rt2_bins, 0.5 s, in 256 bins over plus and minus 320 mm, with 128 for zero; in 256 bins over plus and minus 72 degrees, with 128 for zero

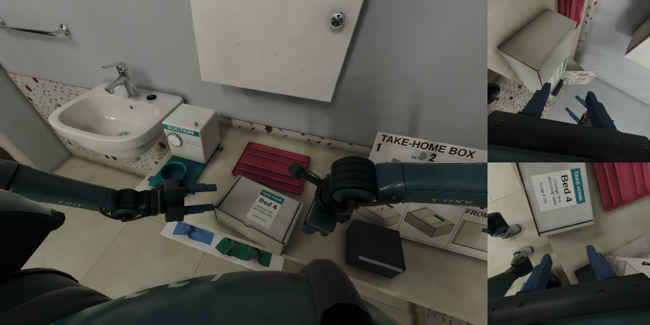R 402 -44 182, 24 10 -97, 96 -19 22, 60. L 394 224 143, 55 -80 -24, 31 -7 95, 60. Base. Head 19 46. Camera 106 27 633, 66 23 -72, 33 -94 0

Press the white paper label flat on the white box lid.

0 128 128 128 128 128 128 116 119 142 144 128 128 129 115 128 128 128 128 128
